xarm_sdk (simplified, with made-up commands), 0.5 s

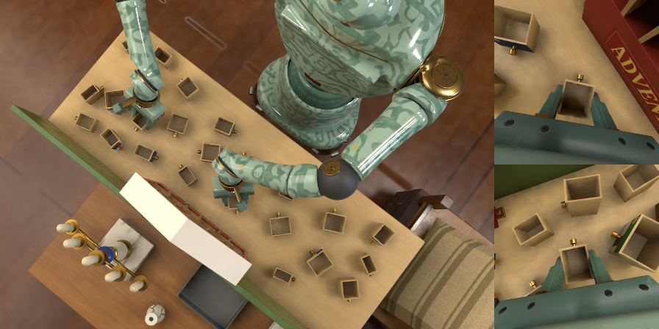R 557 -326 37, 42 -1 -91, -5 -100 -1, 41. L 575 40 28, 30 30 -91, 70 -72 -1, 47. Base. Camera 569 84 1335, -8 -6 -100, -62 79 0
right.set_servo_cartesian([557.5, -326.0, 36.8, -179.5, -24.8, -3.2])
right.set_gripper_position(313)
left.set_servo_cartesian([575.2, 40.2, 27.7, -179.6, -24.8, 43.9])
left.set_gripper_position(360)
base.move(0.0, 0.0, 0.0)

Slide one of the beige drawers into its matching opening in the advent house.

right.set_servo_cartesian([548.8, -313.9, 37.8, -179.2, -24.3, -49.6])
right.set_gripper_position(237)
left.set_servo_cartesian([540.2, 76.9, 32.0, -179.8, -24.4, 58.1])
left.set_gripper_position(283)
base.move(-0.1, 0.0, 0.0)
